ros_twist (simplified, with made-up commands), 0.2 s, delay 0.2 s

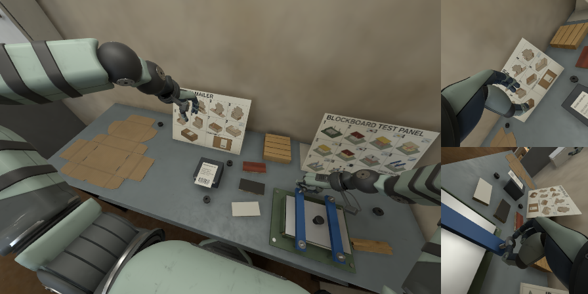R 439 -234 117, 0 5 -100, 25 97 4, 10, tips 14 22 91, 15 53 92, 6 37 55, -9 36 48. L 484 243 349, 1 0 -100, -99 17 -1, 36, tips 12 -15 104, 20 -63 105, 6 -63 105, -8 -34 55. Base. Head 17 53. Camera 126 22 695, 58 18 -80, 29 -96 0

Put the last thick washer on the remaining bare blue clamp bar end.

right_twist: {linear: {x: 0.011, y: 0.003, z: -0.031}, angular: {x: 0.00, y: 0.00, z: 0.00}}
right_gripper: {position: 0.000}
right_thumb: {thumb_x: 0.000, thumb_y: 0.000, thumb_z: 0.000}
right_index: {index_x: 0.000, index_y: 0.000, index_z: 0.000}
right_middle: {middle_x: 0.000, middle_y: 0.000, middle_z: 0.000}
right_ring: {ring_x: 0.000, ring_y: 0.000, ring_z: 0.000}
left_twist: {linear: {x: 0.000, y: 0.000, z: 0.000}, angular: {x: 0.00, y: 0.00, z: 0.00}}
left_gripper: {position: 0.035}
left_thumb: {thumb_x: 0.000, thumb_y: 0.000, thumb_z: 0.000}
left_index: {index_x: 0.000, index_y: 0.000, index_z: 0.000}
left_middle: {middle_x: 0.000, middle_y: 0.000, middle_z: 0.000}
left_ring: {ring_x: 0.000, ring_y: 0.000, ring_z: 0.000}
cmd_vel: {linear: {x: 0.000, y: 0.000}, angular: {z: 0.00}}
head: {pan: 0.00, tilt: 0.00}
